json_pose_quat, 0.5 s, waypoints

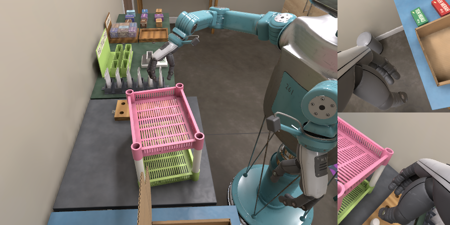R 549 -281 217, 9 25 -96, 100 0 9, 39, tips 15 20 124, 21 74 126, 4 74 125. L 430 280 257, 16 -34 -93, 4 -94 35, 28, tips 15 -26 124, 22 -68 125, 4 -69 125. Base. Camera 744 468 742, -21 -71 -68, -96 29 -1
{"right": {"position": [0.549, -0.281, 0.217], "rotation": [0.057, -0.695, -0.706, -0.120], "gripper": 0.039, "thumb": [0.015, 0.020, 0.124], "index": [0.021, 0.074, 0.126], "middle": [0.004, 0.074, 0.125]}, "left": {"position": [0.430, 0.280, 0.257], "rotation": [0.174, 0.981, 0.036, 0.075], "gripper": 0.028, "thumb": [0.015, -0.026, 0.124], "index": [0.022, -0.068, 0.125], "middle": [0.004, -0.069, 0.125]}, "base": [0.000, 0.000, 0.000]}

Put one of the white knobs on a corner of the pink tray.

{"right": {"position": [0.574, -0.303, 0.085], "rotation": [0.099, -0.794, -0.584, -0.136], "thumb": [0.015, 0.019, 0.124], "index": [0.021, 0.073, 0.125]}, "left": {"position": [0.430, 0.281, 0.257], "thumb": [0.016, -0.026, 0.124], "index": [0.022, -0.069, 0.125]}}
